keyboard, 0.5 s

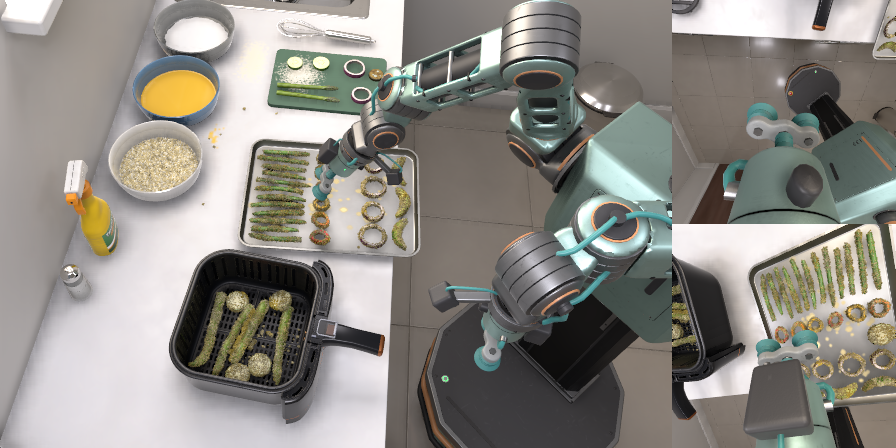R 19 1002 728, -52 85 -6, 11 13 99, 40. L 231 769 321, -1 100 2, 29 -2 96, 40. Camera 1138, 4 84 54, 100 -5 0

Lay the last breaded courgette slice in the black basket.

R> d46 f29 w104 i6 e3 l14
